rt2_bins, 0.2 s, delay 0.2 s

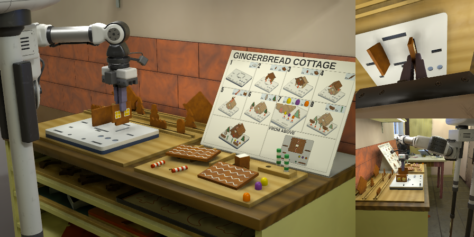R 614 -26 956, 0 0 -100, -17 -99 0, 6. Base. Camera -681 -1102 1360, 80 54 -26, 55 -83 -2

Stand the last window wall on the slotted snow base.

0 128 128 128 128 128 128 254 128 128 128
